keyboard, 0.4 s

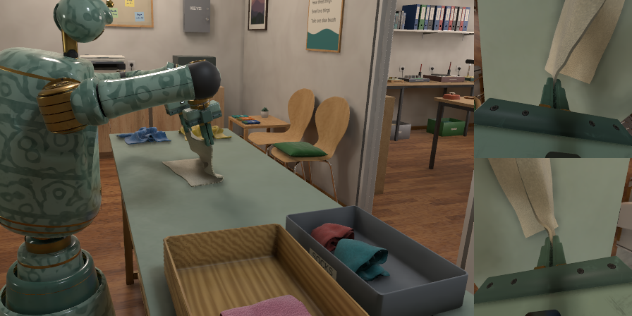R -82 328 1327, 22 97 13, 88 -26 41, 3. L -177 337 1561, 24 96 12, -87 27 -42, 3. Base. Camera 469, 1 28 96, 100 -2 0

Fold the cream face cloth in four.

R> a18 f20 s11 q2 x2 L> a23 f18 s13 q2 x2
